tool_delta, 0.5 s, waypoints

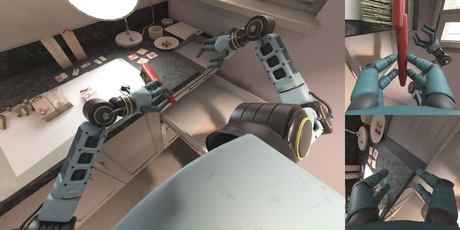R 147 343 547, -54 72 44, 76 64 -13, 55, tips 19 -36 131, 19 36 131, -19 36 131, -19 -36 131. L -25 348 331, 72 34 60, 26 -94 21, 15, tips 19 14 130, 19 -17 131, -19 -16 130, -19 16 130. Camera 1340, 0 82 57, 100 0 0

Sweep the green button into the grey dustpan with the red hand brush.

R567577495517520540501t500500500i500501500r500500500 L500500500500501501485t500475486i500540473m500538475r500463476
